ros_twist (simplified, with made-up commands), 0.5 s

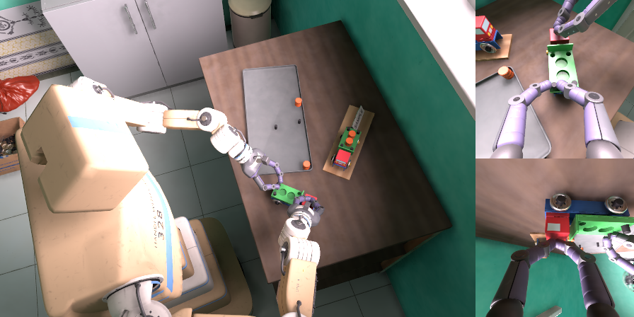R 514 -67 82, 52 49 -70, -68 73 0, 0, tips 0 -4 145, 0 5 146. L 449 31 63, 48 -56 -68, -76 -65 0, 6, tips 0 10 145, 0 -12 146. Base. Camera 222 -399 1257, 11 42 -90, 93 -37 -6

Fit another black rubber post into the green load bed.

right_twist: {linear: {x: 0.000, y: 0.000, z: 0.000}, angular: {x: 0.00, y: 0.00, z: 0.00}}
right_gripper: {position: 0.000}
right_thumb: {thumb_x: 0.000, thumb_y: 0.000, thumb_z: 0.000}
right_index: {index_x: 0.000, index_y: 0.000, index_z: 0.000}
left_twist: {linear: {x: -0.002, y: 0.014, z: 0.039}, angular: {x: 0.00, y: 0.00, z: 0.04}}
left_gripper: {position: 0.015}
left_thumb: {thumb_x: 0.000, thumb_y: 0.011, thumb_z: 0.001}
left_index: {index_x: 0.000, index_y: -0.009, index_z: 0.001}
cmd_vel: {linear: {x: 0.000, y: 0.000}, angular: {z: 0.000}}
